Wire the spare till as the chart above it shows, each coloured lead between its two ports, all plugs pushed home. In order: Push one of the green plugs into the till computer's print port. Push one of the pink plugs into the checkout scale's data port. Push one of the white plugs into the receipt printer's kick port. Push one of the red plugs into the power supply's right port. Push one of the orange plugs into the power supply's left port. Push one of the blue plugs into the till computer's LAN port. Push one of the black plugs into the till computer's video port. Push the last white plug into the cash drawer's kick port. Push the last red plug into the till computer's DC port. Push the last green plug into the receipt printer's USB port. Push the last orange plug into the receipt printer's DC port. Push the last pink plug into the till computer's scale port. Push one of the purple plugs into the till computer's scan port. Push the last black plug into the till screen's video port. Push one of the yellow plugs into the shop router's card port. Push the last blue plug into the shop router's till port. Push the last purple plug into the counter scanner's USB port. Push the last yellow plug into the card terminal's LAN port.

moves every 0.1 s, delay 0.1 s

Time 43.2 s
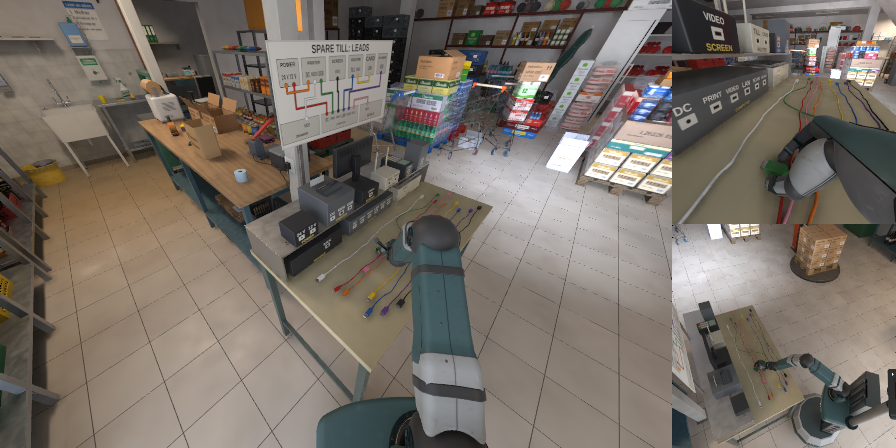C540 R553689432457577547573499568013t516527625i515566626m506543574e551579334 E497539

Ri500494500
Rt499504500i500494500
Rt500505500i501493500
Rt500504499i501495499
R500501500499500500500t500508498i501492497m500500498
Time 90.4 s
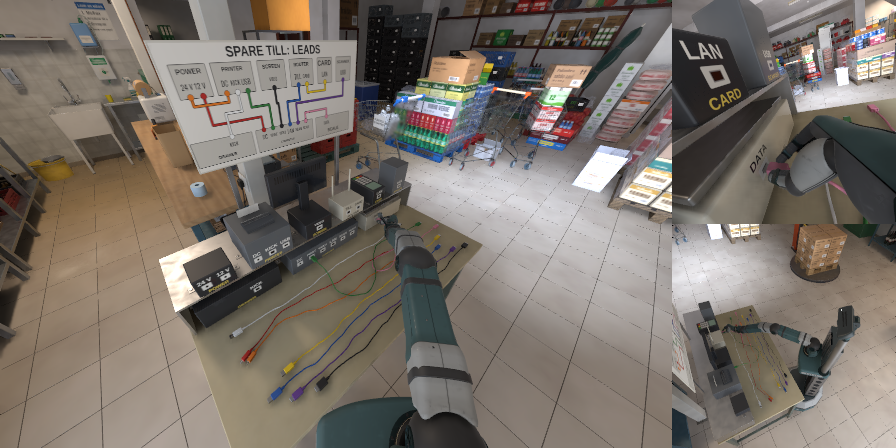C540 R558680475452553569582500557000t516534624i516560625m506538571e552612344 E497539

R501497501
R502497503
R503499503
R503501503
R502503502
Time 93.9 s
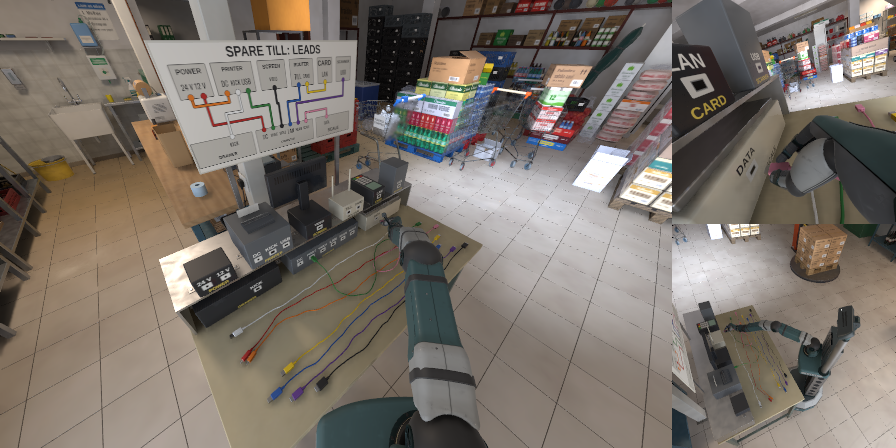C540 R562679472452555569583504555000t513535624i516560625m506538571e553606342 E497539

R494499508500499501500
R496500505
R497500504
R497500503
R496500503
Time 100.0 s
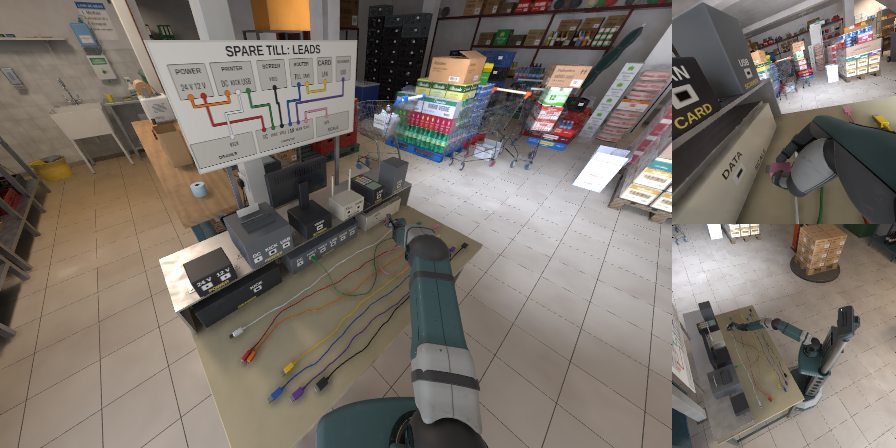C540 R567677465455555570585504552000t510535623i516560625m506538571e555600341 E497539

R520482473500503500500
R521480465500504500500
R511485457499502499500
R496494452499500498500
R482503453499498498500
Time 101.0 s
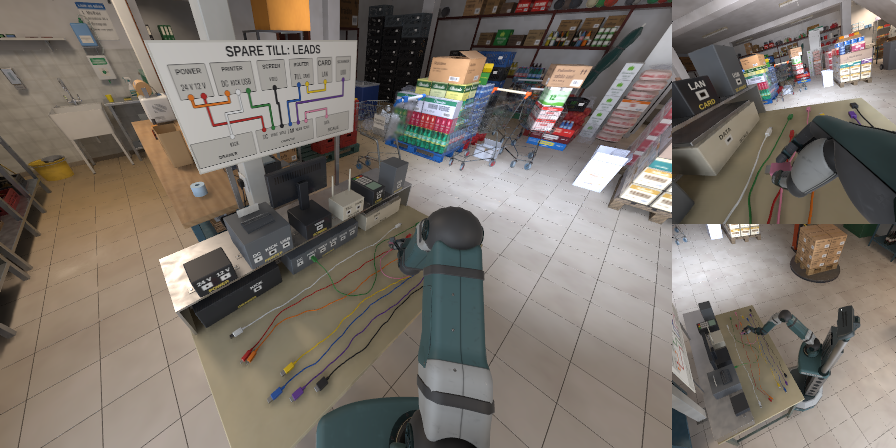C540 R562673423456558569585501553000t510535623i516560625m506538571e554570327 E497539

R475521467499496499500
R483526479500497500500
R490526490500498500500
R495523496
R498517499
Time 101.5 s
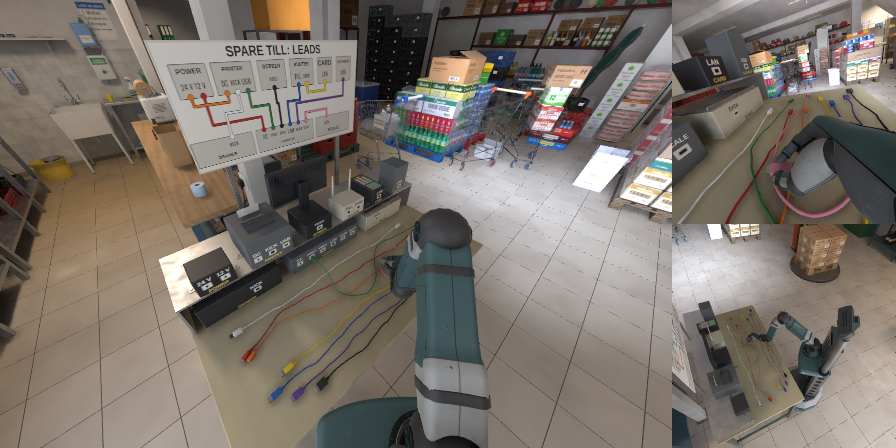C540 R553685410454559566582500558000t510535623i516560625m506538571e551572329 E497539

R499512500
R500507500
hold
hold
hold
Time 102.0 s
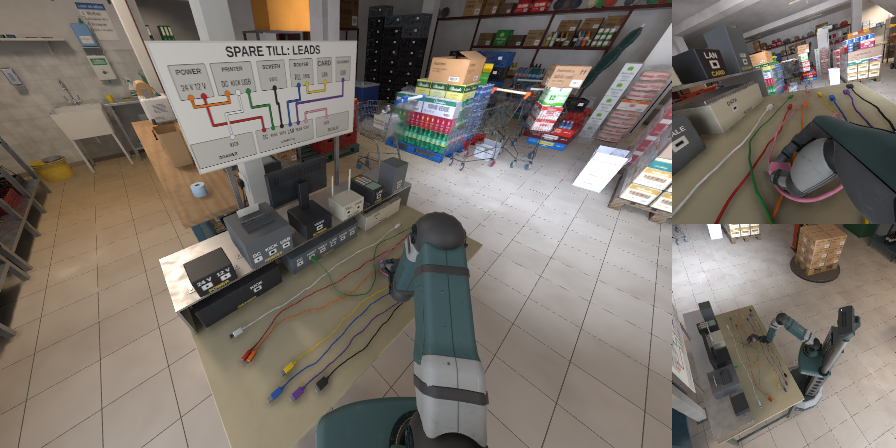C540 R553688410453558567582499558000t513535623i517560625m506538571e551576332 E497539

hold
Rt502487501i498510500m500503502
Rt503485501i498513500
Rt503483501i498514500
Rt500486501i499507500m500502500
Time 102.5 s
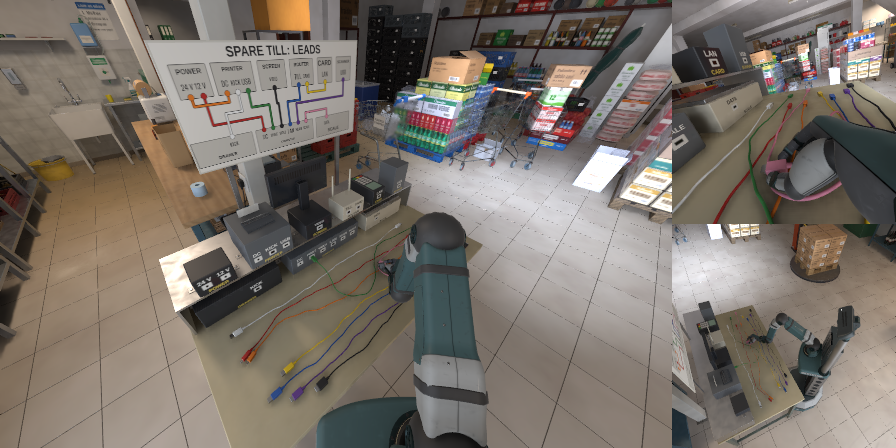C540 R553689410453559566582500558012t517528624i515569625m506541572e551576332 E497539

Rt499490500i500501500m500502501
Rt498494500i500498500
R500497500t497497500i500497500
R500492500t497499500i500497500m500501501
R501485501t497502500m500501501
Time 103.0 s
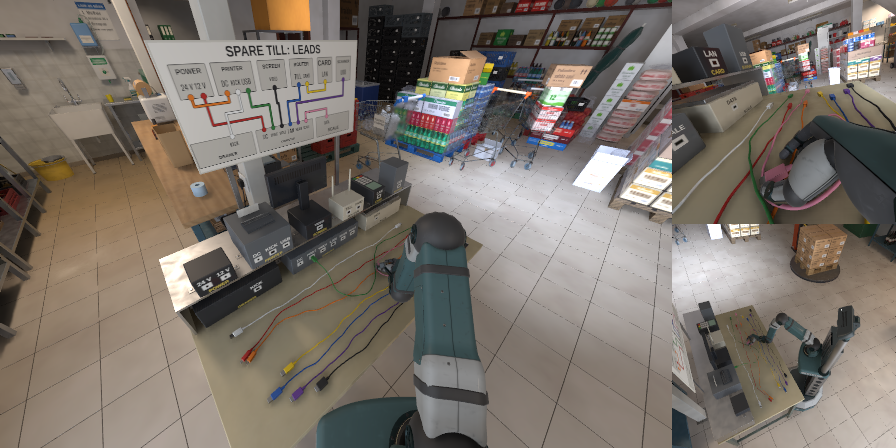C540 R553688410453559566582500558025t516517624i515571625m506543573e551576332 E497539

R503480502t499506500
R506476504500501499500t500507500
R510470507t501505500
R512468509500501499500
R513470509500501498500
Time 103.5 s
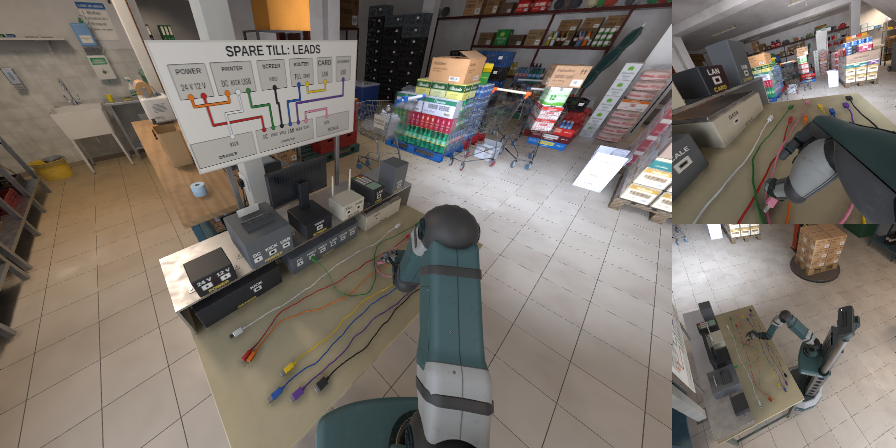C540 R556676412455559567582499557019t515523624i515570625m506543574e552568326 E497539

R512475509500501498500
R510480507
R506487505
R503494502
R501498501501500500500
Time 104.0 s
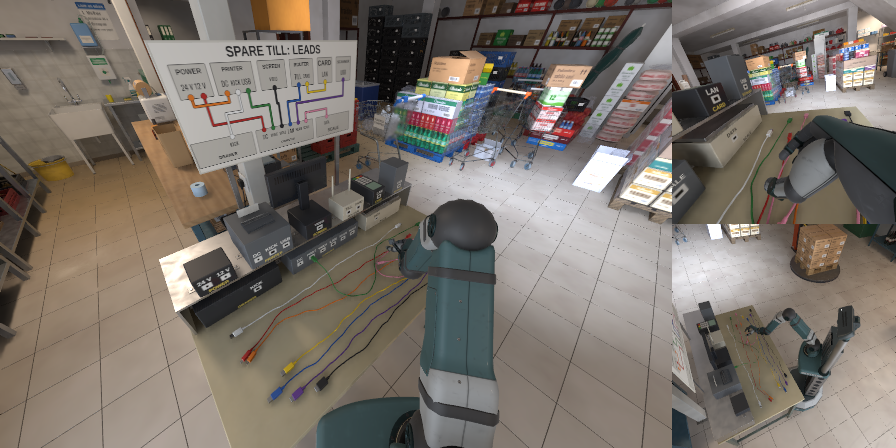C540 R561665416457560567583497555018t515523624i515570625m506543574e552561320 E497539

R501500500
R500500500500500500500
R500500500
R500500500
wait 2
R498501500495497495500t500502500i500497500
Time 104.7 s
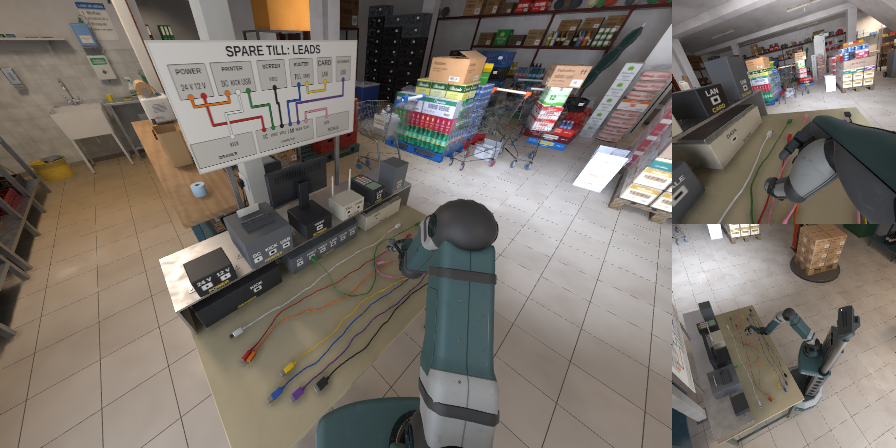C540 R561665416457560568583497555018t515523624i515570625m506543574e553561320 E497539

R496503501491493490500t501512497i502488497m500500498
R496503502489491488500t500505499i500495499m500501500
R496504501488491489500t501514497i502487497m500500498
R495503501488490489500t500499501i499501501m500500501
R495503501489490489500t500494502i499506502m500500501
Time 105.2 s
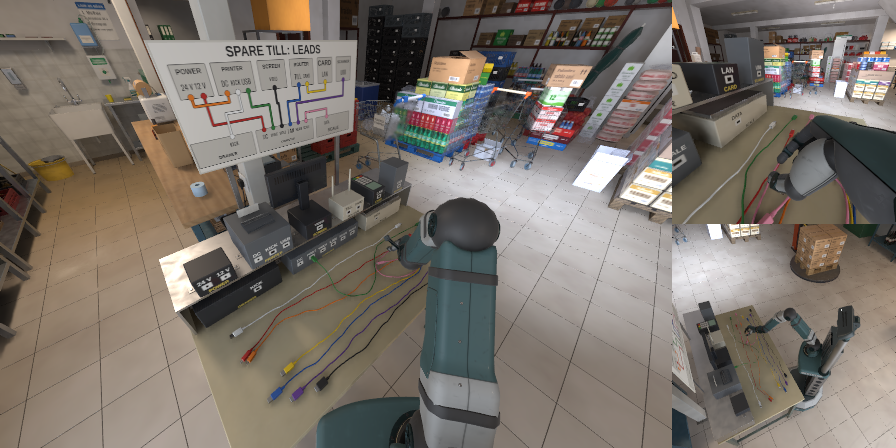C540 R559668416461577550574494567003t516534622i517559623m506544573e552559318 E497539

R496503502489490490500t499491502
R496503502489489490500i499506501
R495504501489488490500
R495504501489488491500
R495504502489488491500
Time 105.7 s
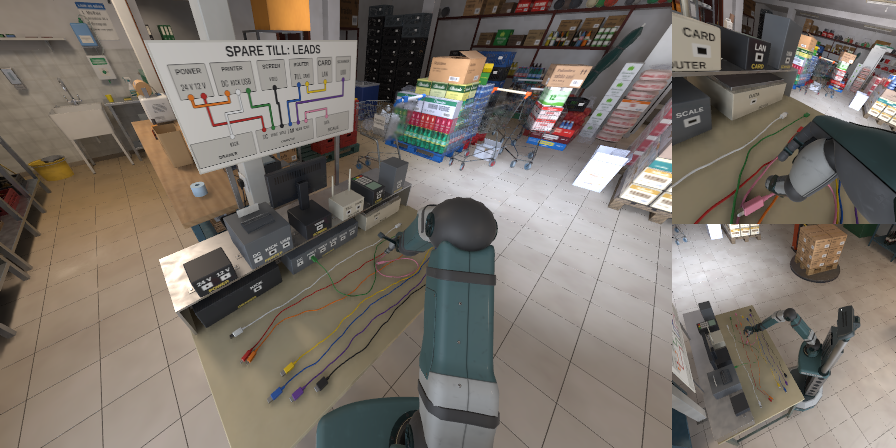C540 R557670415469592526558496581015t515526624i515567626m506544574e550559318 E497539

R495504502489488492500
R494504501489487492500
R495504501490487492500
R495504502490487493500
R495505502490486493500
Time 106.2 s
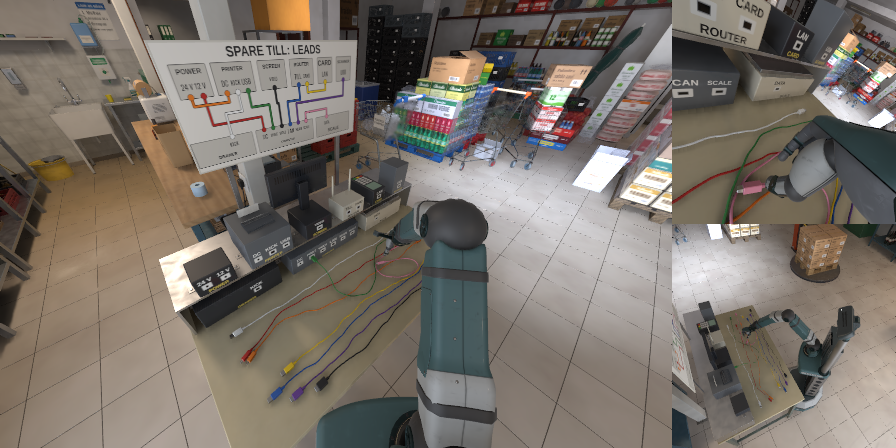C540 R555673415481598501538506592015t515526624i515568625m506544574e549561321 E497539

R495506502490486493500
R494505502490486494500
R494505501490486494500
R495506501490485495500
R495507501491485495500
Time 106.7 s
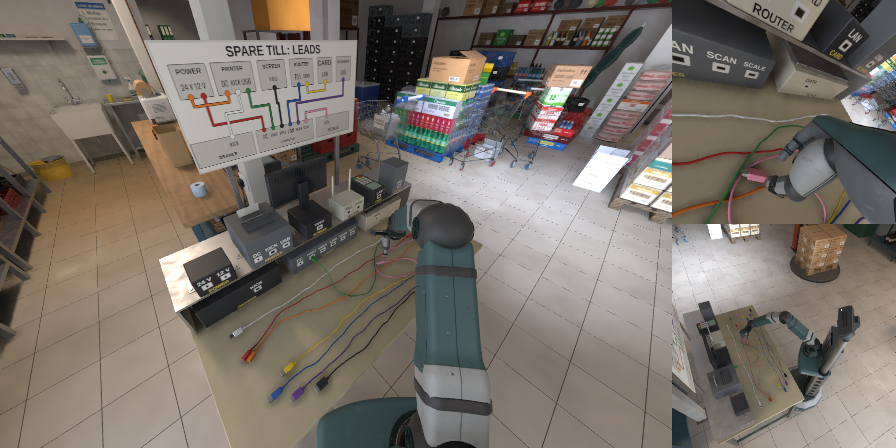C540 R553676415495598479514521597015t515526624i515568625m506544574e548566325 E497539

R495507501491485496500
R494507500491485496500
R494508500490485496500
R495510500490485497500
R496513499491486497500
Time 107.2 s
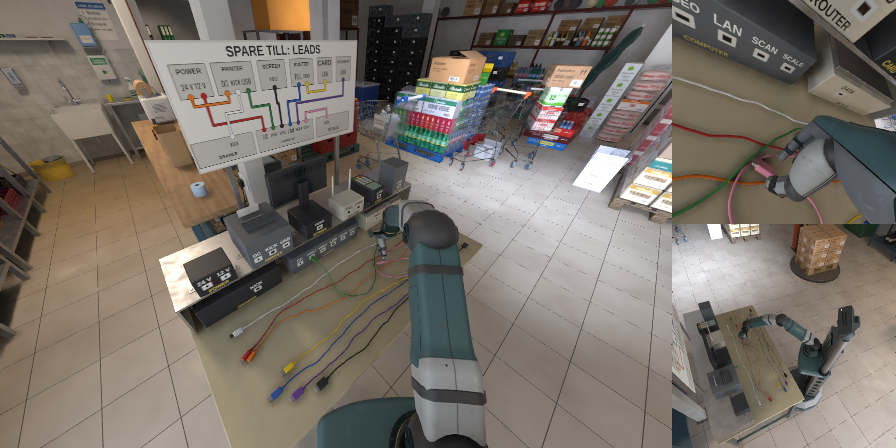C540 R550680415510592463489538592015t515526624i515568625m506544574e547574331 E497539

R498515498494489498500
R499516497497494499500
R500515497
R501511497
R501508497
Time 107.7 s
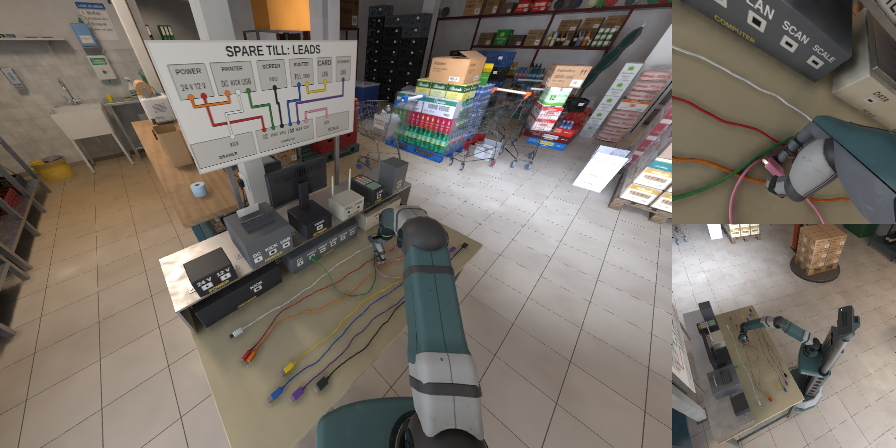C540 R550686414518589458478545587014t515526624i515566625m506544574e546582335 E497539

R501507497499500500500
Ri500503501
Ri500504501
hold
Ri500505501
hold
Ri499506501
Rt500505500i499500501
Ri500498501
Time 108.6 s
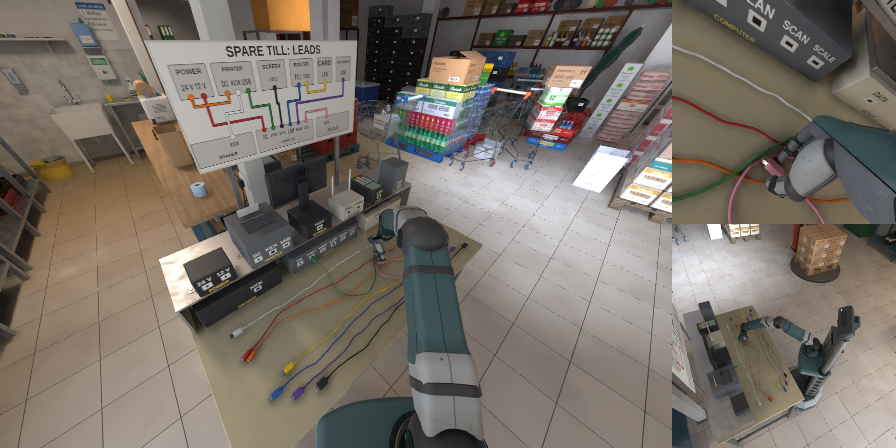C540 R550687414518589459478544587014t515526624i515565625m506544574e546582336 E497539

Rt500505500
Rt500504500i500497500
Rt500504500i500497500
Rt500504500i500497501
Rt500499500i500498501
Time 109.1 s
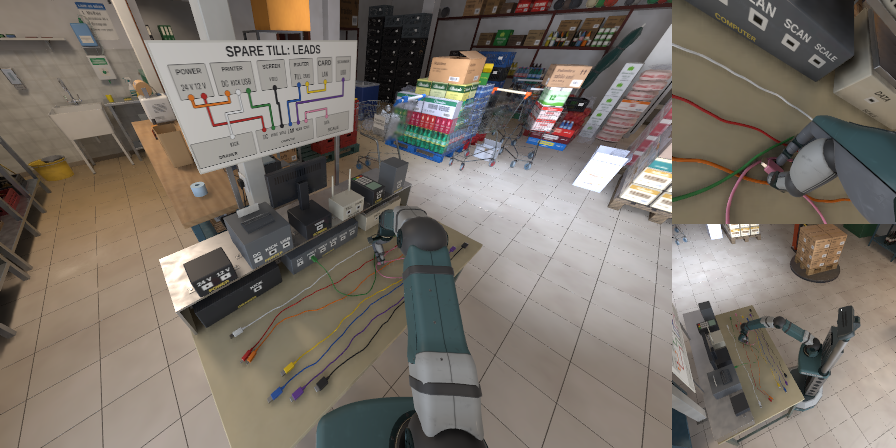C540 R550687414518589458478545587004t515532625i516559625m506544574e546582336 E497539

Rt500504499i500500499
Rt501510498i501495498m500500498
Rm500500497
hold
Rm500500497
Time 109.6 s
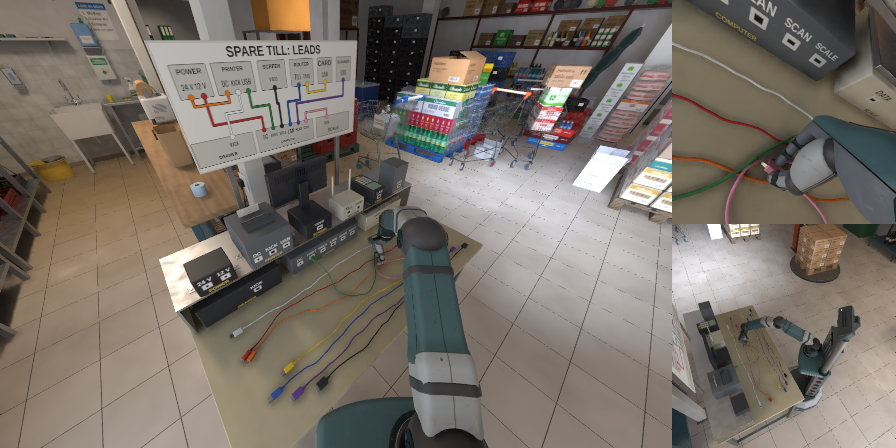C540 R550687414518589458478545586002t515533625i516557625m506544572e546582336 E497539

Rm500500497
Rm500500497
hold
hold
R501504499500501500500
R502503500500508501500
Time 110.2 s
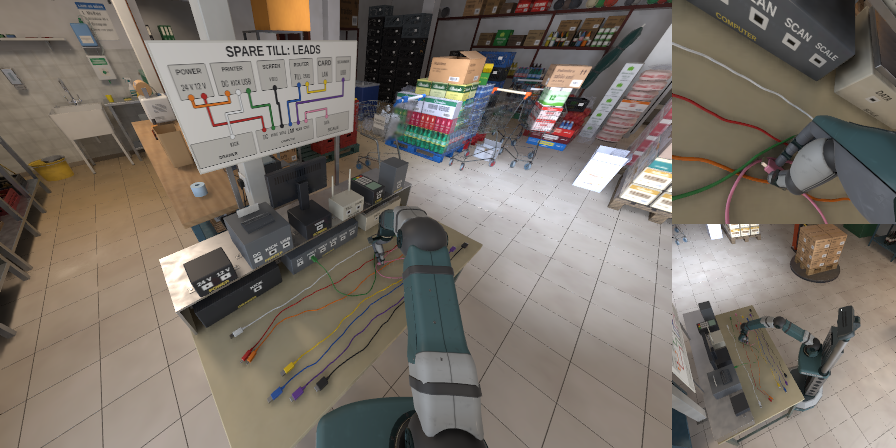C540 R550687413518589458478545586002t515533625i516557625m506544568e546582336 E497539

R503503500500514503500
R504504501501517503500
R504503501503518503500
R504503501504518503500
R504504501504518503500
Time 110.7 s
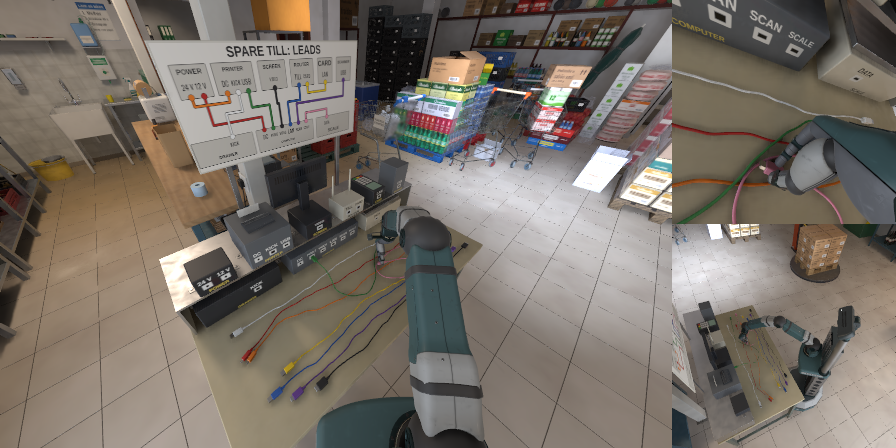C540 R551687414503590458499543591002t514533625i517556624m506544568e547581335 E497539

R504504501505518504500
R504504500505517504500
R505504501506517504500
R505504501507517504500
R505504501509516504500
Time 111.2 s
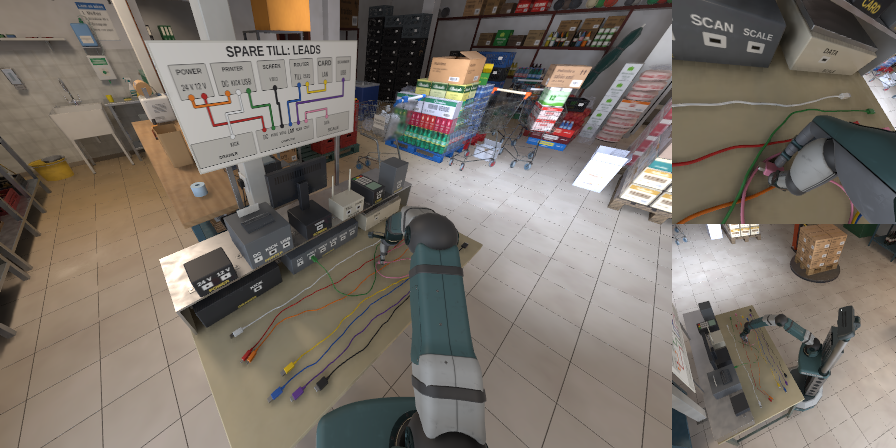C539 R552687415485594468525535590002t514532625i517555624m506544568e549578333 E497539

R505504501510515504500
R505504501511515504500
R505505502512514505500
R505505502513513504500
R505505502514511504500
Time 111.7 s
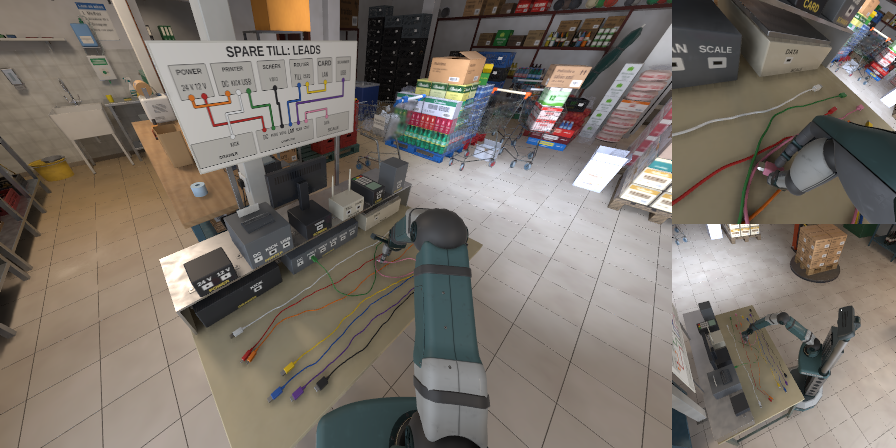C539 R553687417472596492546520587002t515532625i517555624m506544568e550572330 E497539

R505506502515510504500
R506506502515510504500
R506506503514510505500
R506506503513510506500
R506507503511511508500
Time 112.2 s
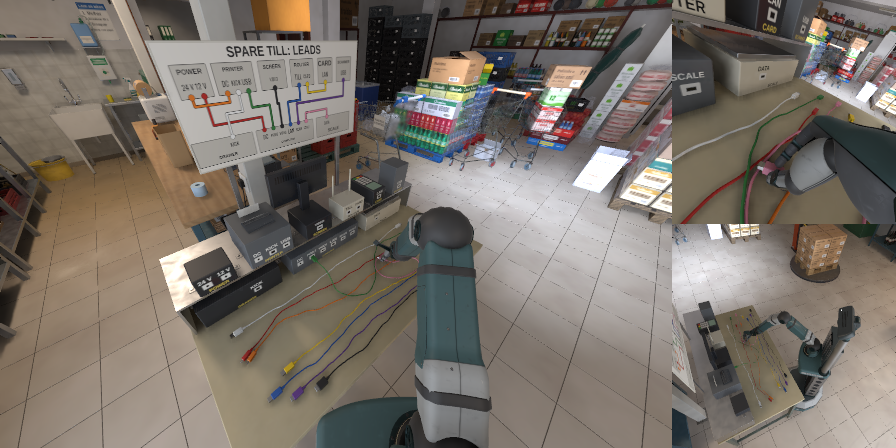C539 R555687419466591522560503580002t516532625i517554624m506544568e551571329 E497539

R507507504510512509500
R507508504510512510500
R507508505510511510500
R507508505511511510500
R507509505512510511500
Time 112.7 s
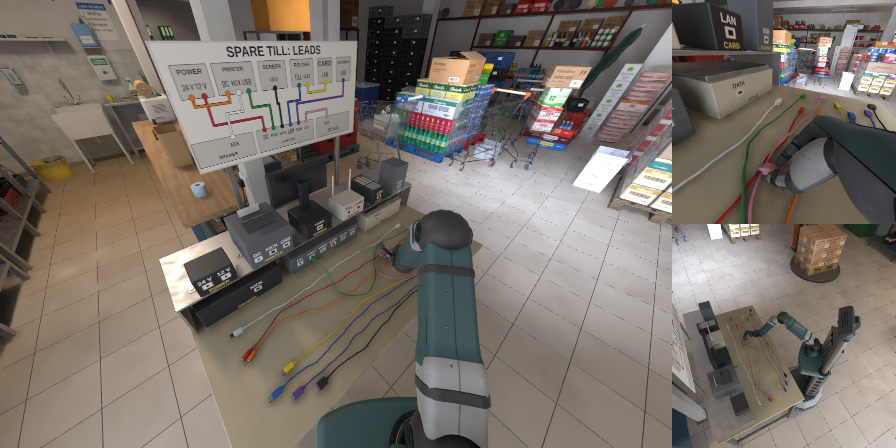C539 R558688422459578546575500567002t517532625i517555624m506544568e553574331 E497539

R507509505512509510500
R508509506512509510500
R508509506513508510500
R508509507514507510500
R507509507515506509500
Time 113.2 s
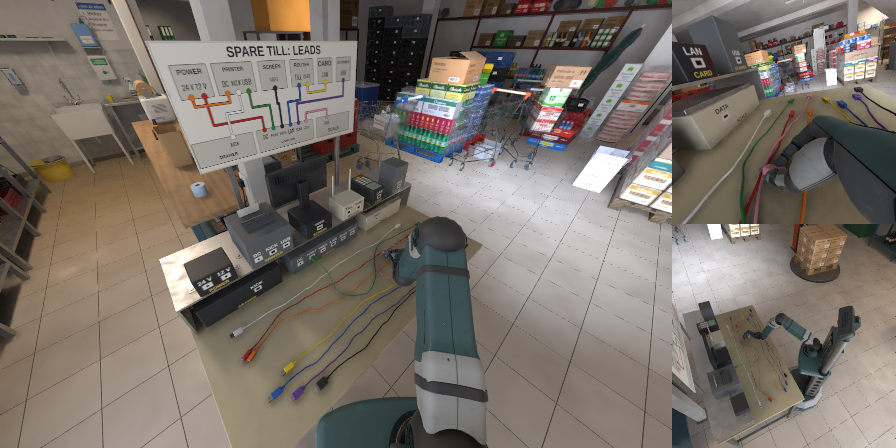C539 R561688425456557569584500554002t519532625i517555624m506544568e554581335 E497539

R507509506514505509500
R505508504508503506500
Rt496511497i500495499m500500498
Rt496512496i501494498
R502506501500500500500t496513496i501493498m500500497
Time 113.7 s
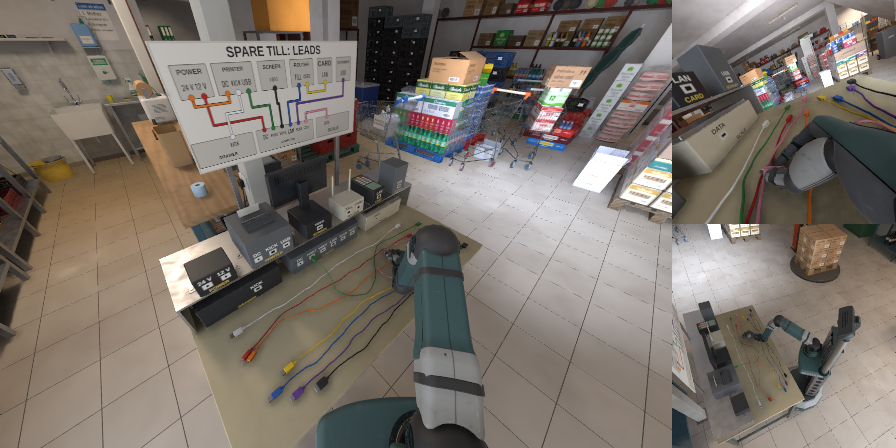C539 R563689428455540580587500549002t520532625i517555624m506544567e556589338 E497539

Rt496514495i501493497
hold
Ri501493497m500501498
Rt495516495i501491497
Rt495517495i502489496
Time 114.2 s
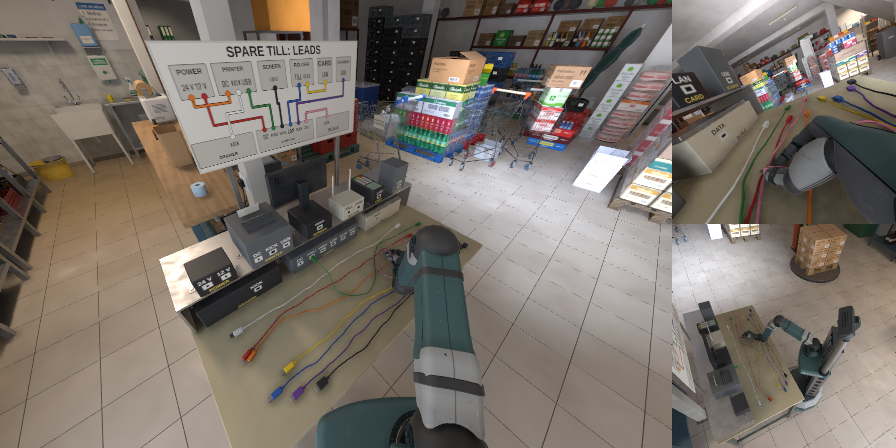C539 R563689428455540580587499549002t521533625i517555624m506545564e556589338 E497539

Rt495518494i502488495m500499501
Rt495519493i502487494
Rt495520493i502486494
Rt495521492i502485493
hold
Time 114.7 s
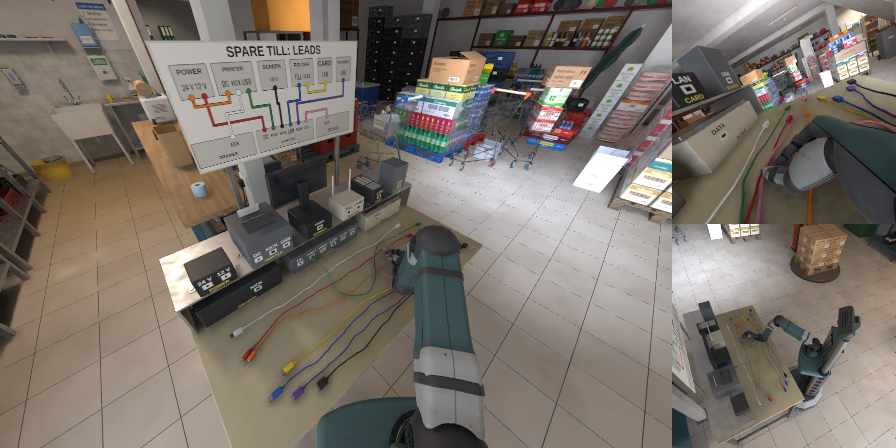C539 R563689428455540580587499549001t521534625i517554624m506544565e556589338 E497539

Rt494522492i502483493m499497502
hold
Ri503483492m499497503
Rm500497503
Rm500498503
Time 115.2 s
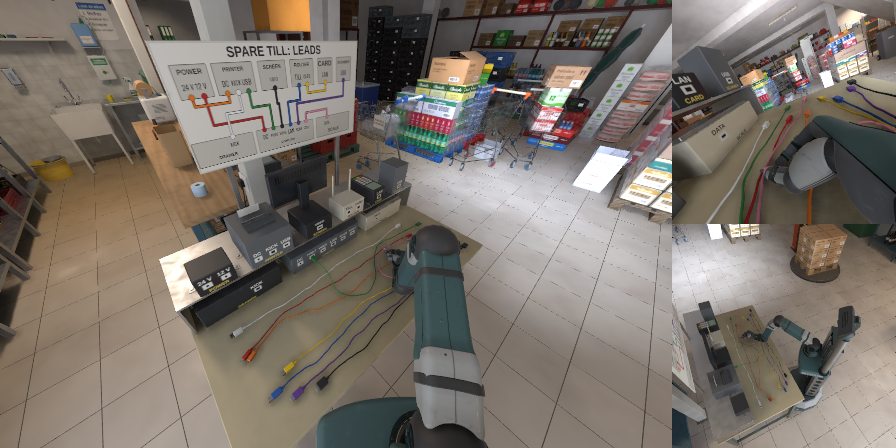C539 R563689428455540580587499549000t522534624i516554624m506541567e556589338 E497539

Rm500498503
Rt494521492m500498503
hold
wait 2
Rt496512496i501490496m500499501
Rt500501500i500499500m500500499
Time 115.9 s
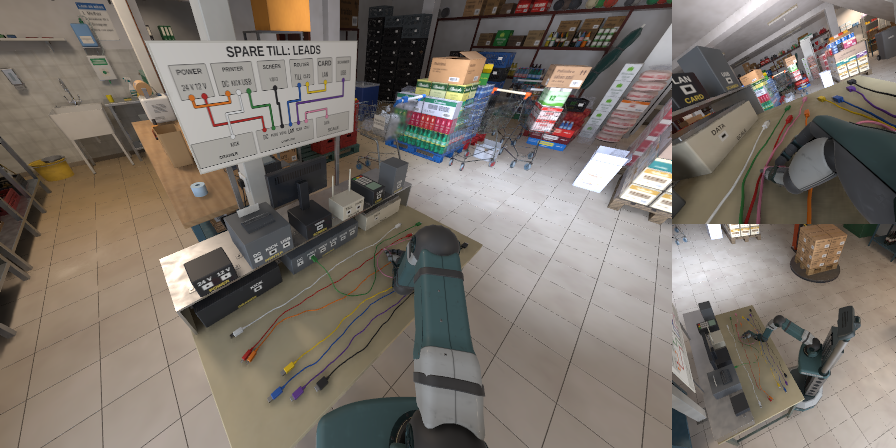C539 R563689428455540580587499549000t522534624i517555624m506537572e556589338 E497539

Rt500498500i500502500m500500499
Rt499496500i500504500m500501499
Rt496495500i499506500m500502501
Rt493495500i499508501m500502501
Rt491497500i499508501m500505504
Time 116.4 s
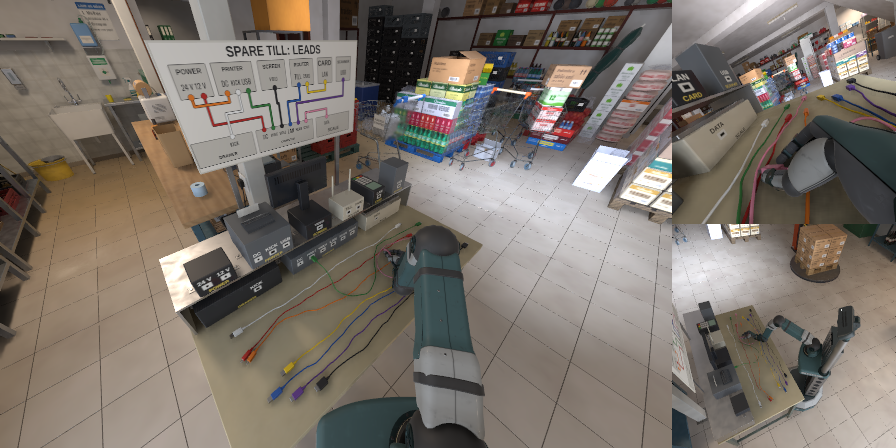C540 R563690427455540580587500549005t522529625i516560624m506538572e556590338 E497539

Rt494500500i498507501m500505503
R500500500t497501500i498506501m500505503
Rm500505501
R500501500498500499500i499503501
R500501501493498496500t498501499
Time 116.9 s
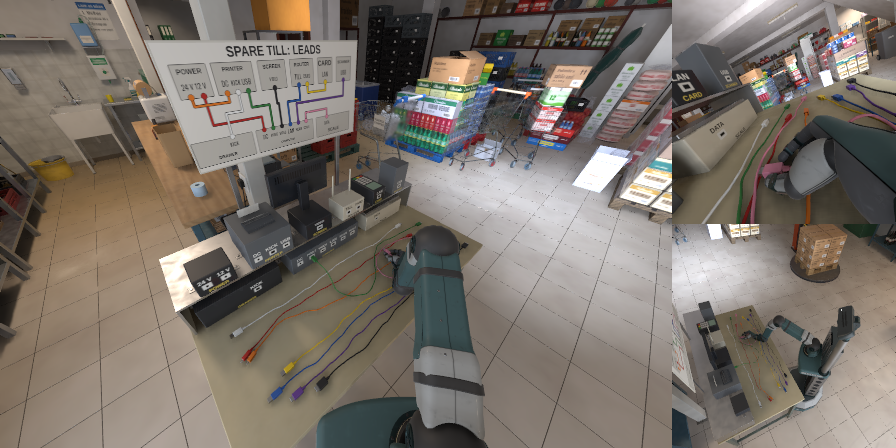C540 R563690427455541580587499549013t516528625i515566625m506545575e556590338 E497539

R500501501489497494500
R500501501488497494500t497501499m500499500
R501502501488496494500
R501503501488496494500m500498500
R500503500490496495500t496500500i498502500
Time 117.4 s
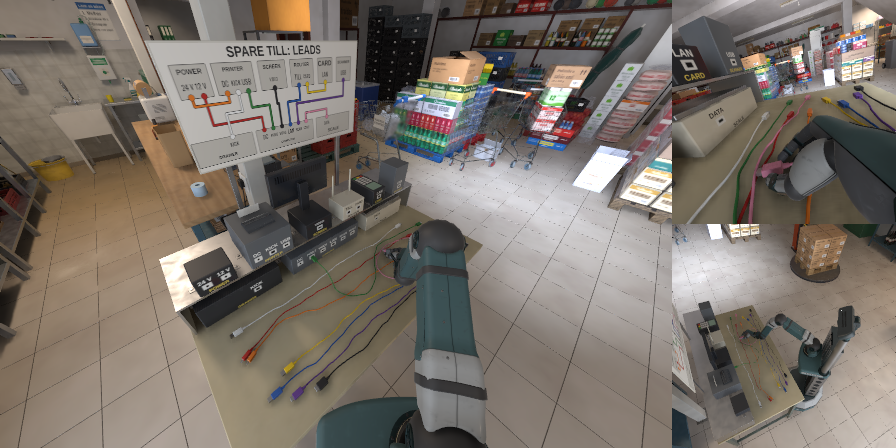C539 R563689428457559568584500554012t516529624i516566626m506545575e556584336 E497539

R500504499494498497500
R500505499m500499499
Rt496500501
hold
Rt496499501i498501500
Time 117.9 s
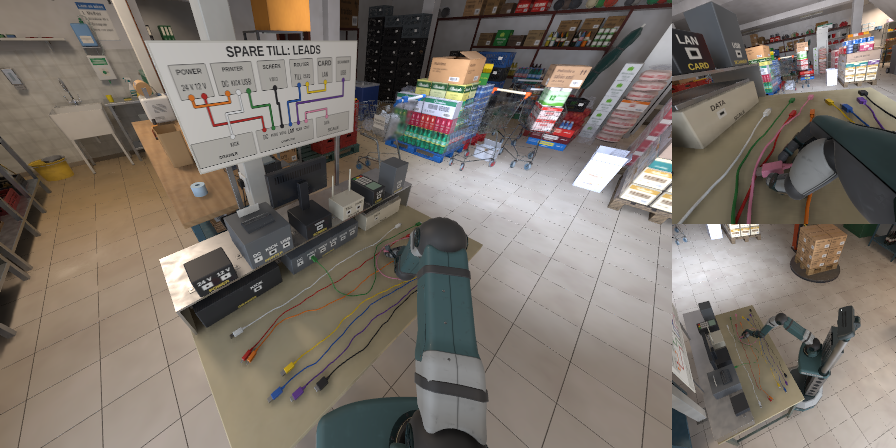C539 R563689428457564563583500556011t516529624i515566625m506544575e555581334 E497539

hold
Rt495498500
hold
Rt495492500i499505500
Rt495491500i499506500
Rt495490499i499507500
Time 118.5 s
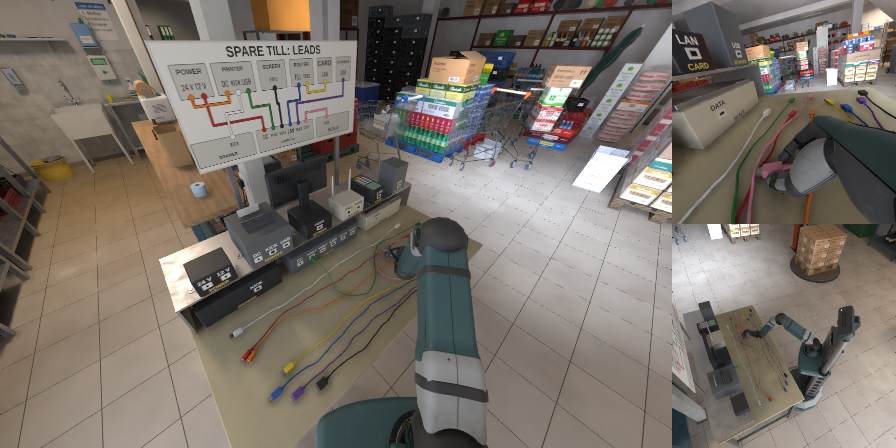C539 R563689428457564563583500556011t516529624i515566625m506544574e555581334 E497539

Rt495490500
Rt494491500i498506501
Rt494492500i498506501
R500503499i499506501
R500498499
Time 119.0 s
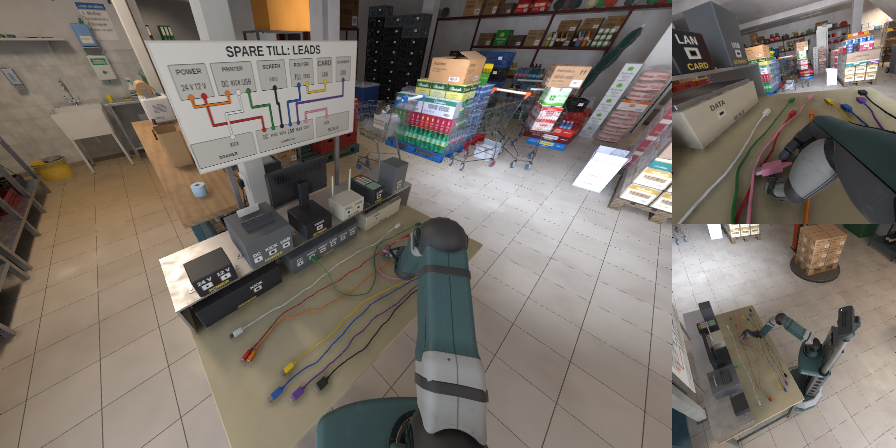C539 R563689428457564563583500556019t515522624i515569625m506544574e555581334 E497539

R501491500t498501500i500499500
R503482501501501501500t502511499i502488498m500500498
R506475503503502501500t504521496i503478494m500500497
R510472506505503502500t505526493i504475492m500500497
R513471508507504503500t501495502i499508502m500500502
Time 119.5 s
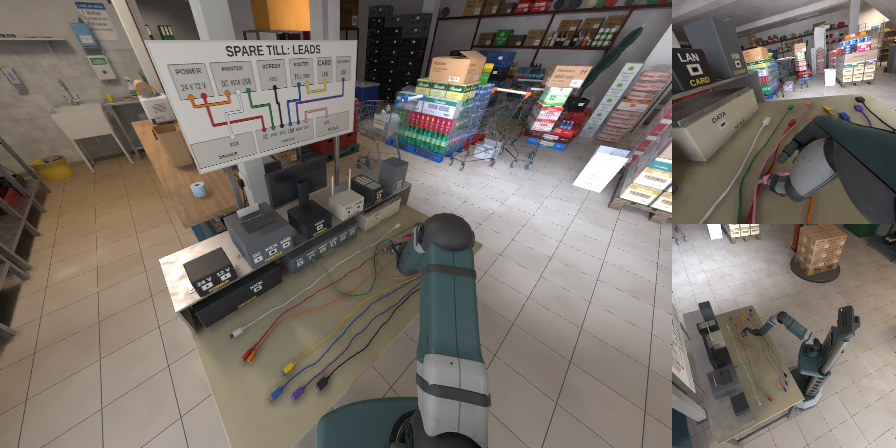C540 R565681428457562565584500555002t515533622i517557622m506544572e555576331 E497539

R515472509508505504500m500500502
R513476508508504503500t499485504
R511481507507503502500m500500501
R508488504505502502500
R504494502
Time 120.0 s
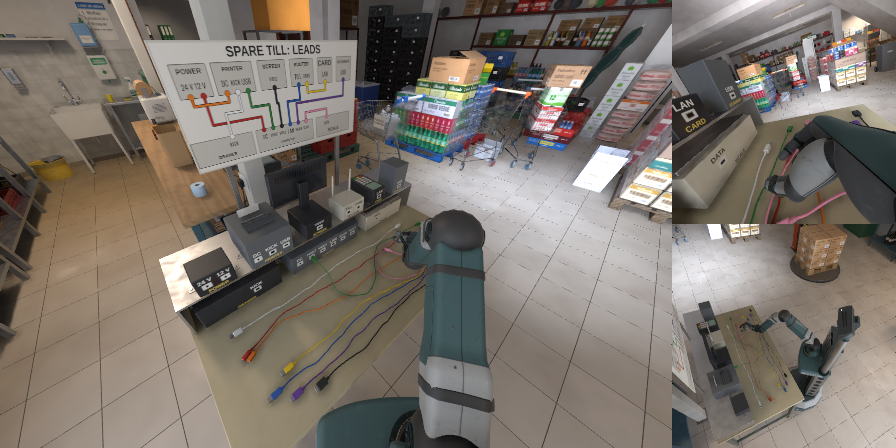C540 R571668433459551576587498548017t515525624i515569626m506544574e557572328 E497539

hold
R500500500500500500500
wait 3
R498503499498497494500t500502500i500498500
R495506498495494488500t500506499i500494499m500500499
R494508497494492485500t500502500i500498500m499500500
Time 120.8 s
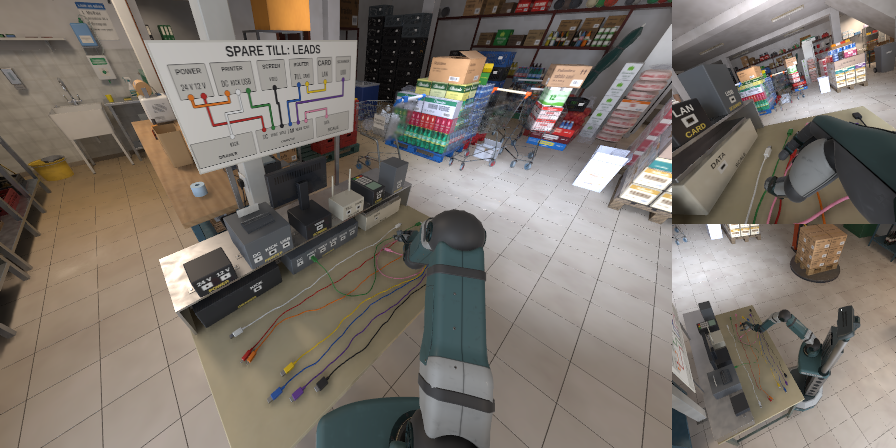C540 R571667433460552575587495549017t515524624i515569626m506544574e557572328 E497539

R493507498494492485500m499500500
R493507498494492485500m500500501
R493507498494492486500t500499500
R493507498495492486500
R493507498495491486500
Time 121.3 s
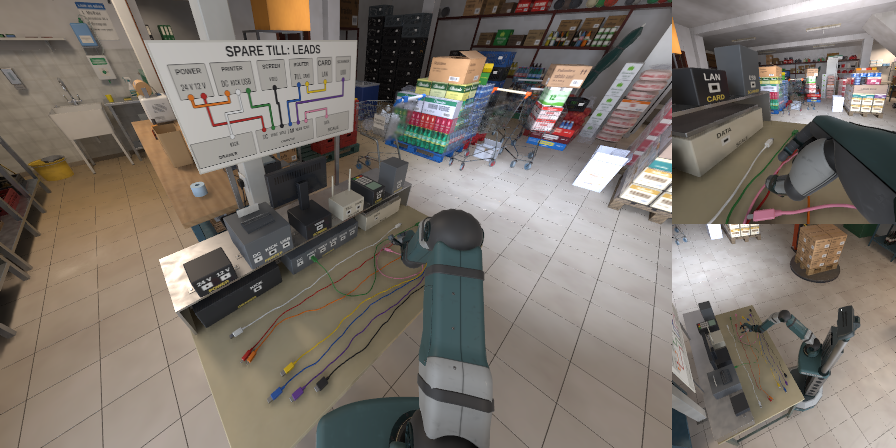C540 R568672431466570563575480563014t515527624i516567626m506543574e556572328 E497539

R493508498495491485500
R493508498495491486500
R493509498494491486500
R492511499494491486500
R492514499495491486500
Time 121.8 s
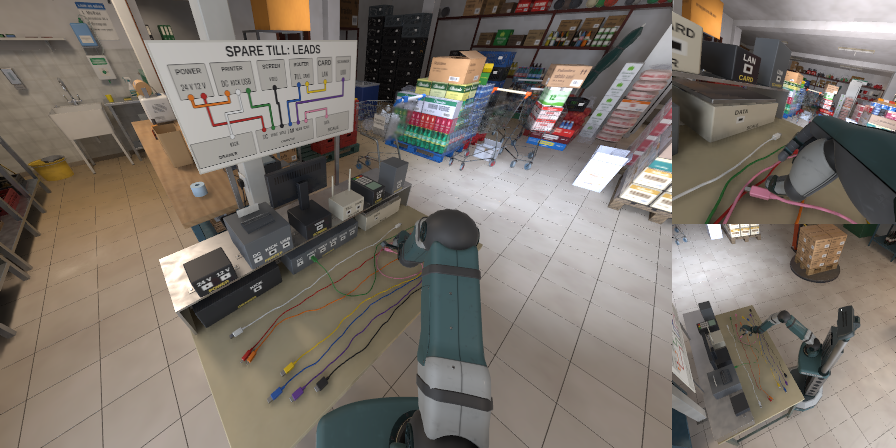C540 R565677430477583551557469576014t515526624i516567626m506543575e554572329 E497539

R492516500496491488500
R494517502497494492500
R497517503
R499513503
R499510502500500500500
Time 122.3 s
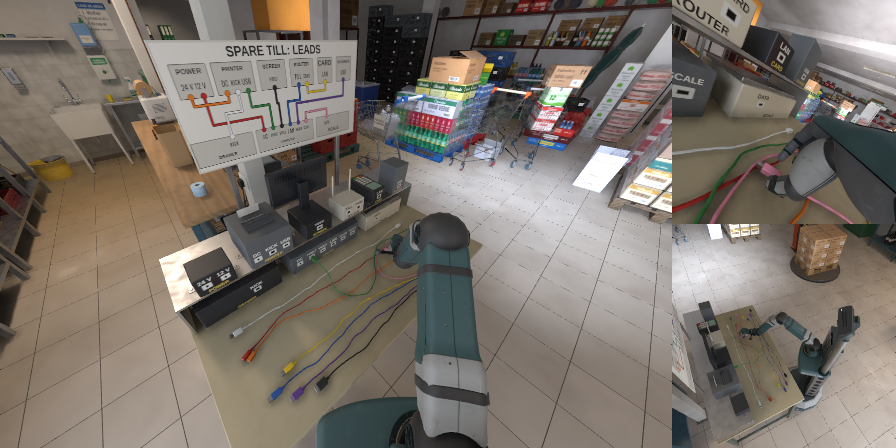C540 R563686430487589543540465585014t515526624i516567626m506543575e553577332 E497539

R499506501
hold
Rt499497501
Rt499496501
Rt499495502
Rt499494502
hold
Rt499493501
Rt499502501i500494500
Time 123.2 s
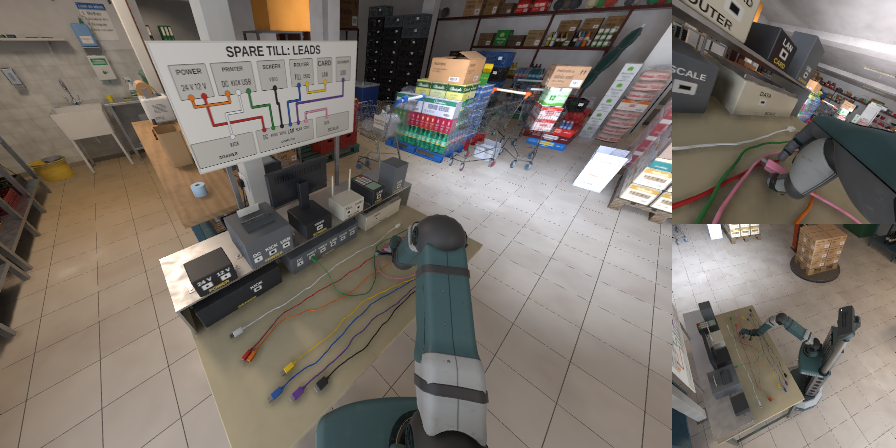C539 R562687431487589543540465585011t516529624i516567626m506543575e553579333 E497539

Rt500503500
Rt500504500i500494500
Rt499504500i500493500
Ri501494500
Rt499502501i501493500
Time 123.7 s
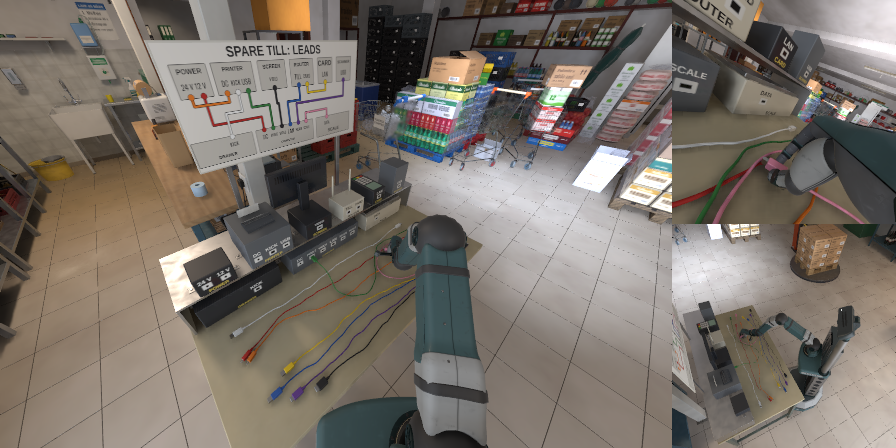C540 R562688431487589543540466585001t516535624i515560626m506543575e553579333 E497539

Rt499500500i501495499m500500499
Rt499504498i501491497m500500498
Rt500509497i502488495m500500497
Rt500510496i502488495m500500497
Rt500511497i502487496m500500497
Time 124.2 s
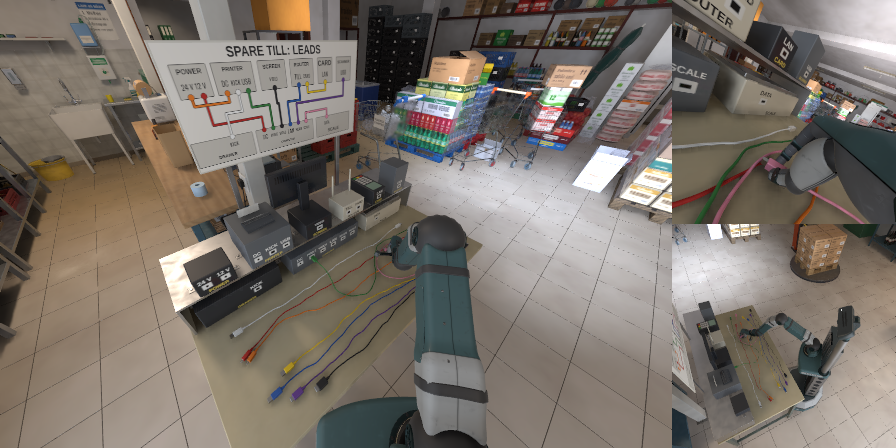C540 R562688431487589543540465585000t516536624i516557626m506544572e553579333 E497539

Ri502487496m500500497
Rm500500497
hold
Ri502486495m500500497
hold
R501502500500501501500
R502502499499504506500m500500497
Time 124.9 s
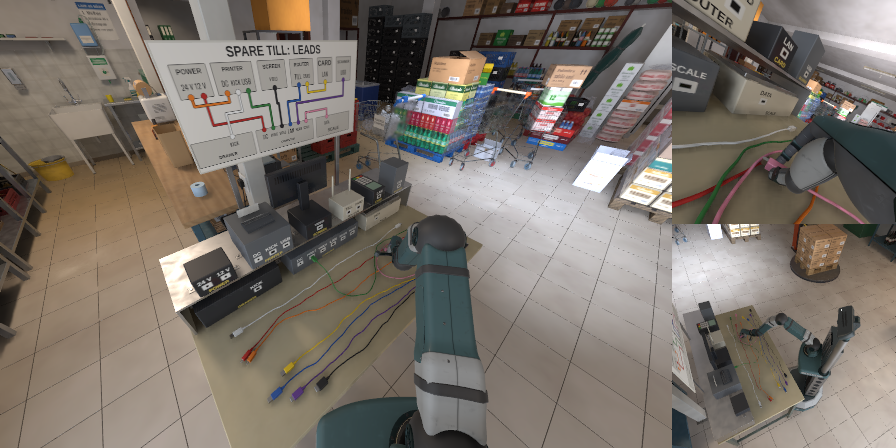C540 R562688431487589543540465585000t516537624i516557626m506544567e553579333 E497539

R503502499497507511500
R504502499496509513500
R504503498496510514500m500501498
R504503498497510514500
R504503498497511514500
